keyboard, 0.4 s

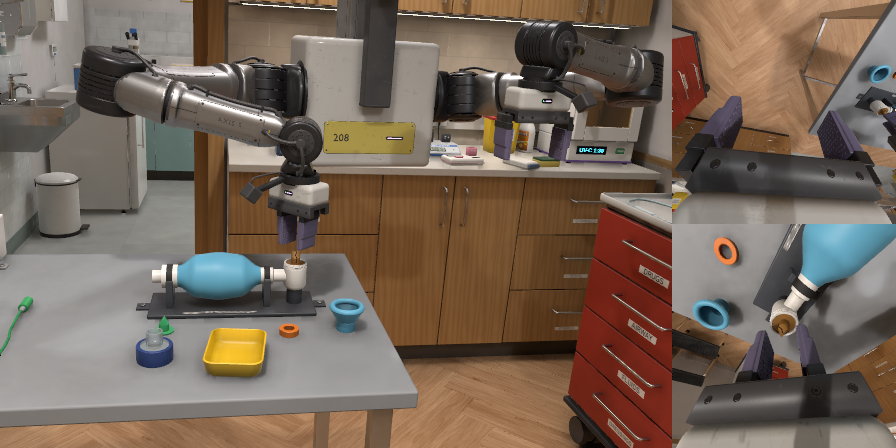R -49 347 1062, 0 100 0, -80 0 60, 31. L 336 173 1063, 0 100 0, -97 0 -26, 94. Base. Camera 474, 2 29 96, 100 -6 0

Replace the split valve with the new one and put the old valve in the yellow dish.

R> f8
